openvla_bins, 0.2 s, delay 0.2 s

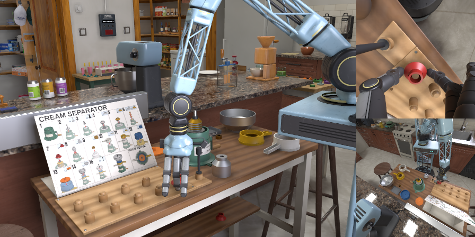R 3 220 1206, 2 97 25, -13 25 -96, 55, tips 0 -41 176, 30 122 159, 0 38 178, -30 121 161. Base. Camera 573, -3 -96 -28

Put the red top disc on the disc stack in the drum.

129 106 128 128 129 128 67 128 128 128 128 127 129 128 128 128 128 128 128 128 128 128
